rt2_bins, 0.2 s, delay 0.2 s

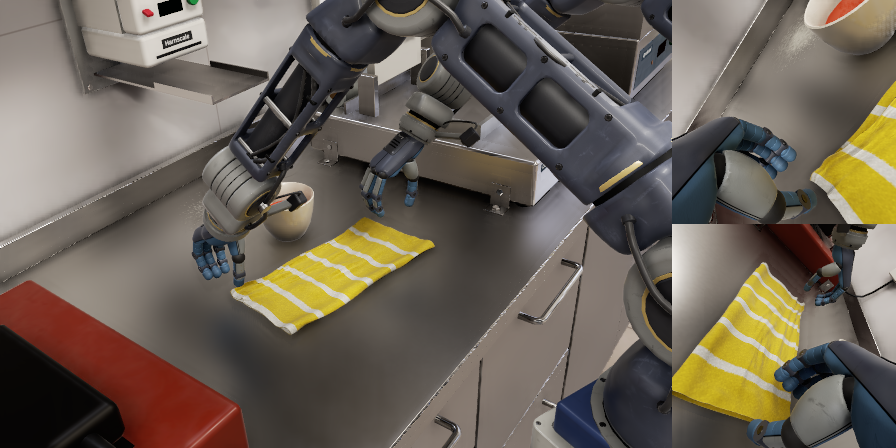R 766 64 59, 0 2 -100, 9 100 2, 42, tips 13 12 104, 18 67 105, 3 67 105, -10 67 102. L 764 360 46, -4 -1 -100, -98 -19 4, 30, tips 12 -18 104, 18 -61 106, 3 -61 105, -10 -61 102. Camera -10 592 594, 75 -41 -52, -51 -86 -7

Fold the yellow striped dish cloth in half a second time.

0 128 128 125 128 128 156 120 128 128 128 128 128 128 128 128 128 128 128 128 125 136 134 128 125 114 118 128 128 128 128 128 128 128 128 128 128 128 128
